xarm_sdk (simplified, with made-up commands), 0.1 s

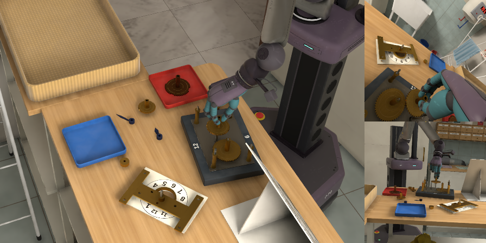R 576 100 130, 1 -6 -100, 87 -49 4, 4, tips 15 35 124, 23 53 125, 6 55 125, -10 43 56, -22 42 51. Camera 1488 802 1363, -50 -46 -74, -71 70 4
arm.set_servo_cartesian([576.5, 100.3, 130.0, 178.0, 2.8, 60.7])
arm.set_gripper_position(35)
arm.move_thumb(14.6, 35.2, 123.6)
arm.move_index(23.2, 53.1, 124.5)
arm.move_middle(5.6, 55.1, 124.9)
arm.move_ring(-10.1, 43.3, 55.8)
arm.move_little(-22.0, 42.1, 51.1)

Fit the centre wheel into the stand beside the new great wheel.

arm.set_servo_cartesian([576.5, 100.2, 123.2, 178.0, 2.8, 60.8])
arm.set_gripper_position(0)
arm.move_thumb(14.2, 47.2, 119.6)
arm.move_index(21.9, 47.8, 122.4)
arm.move_middle(5.4, 47.7, 121.4)
arm.move_ring(-10.4, 42.7, 56.0)
arm.move_little(-21.5, 41.6, 51.1)
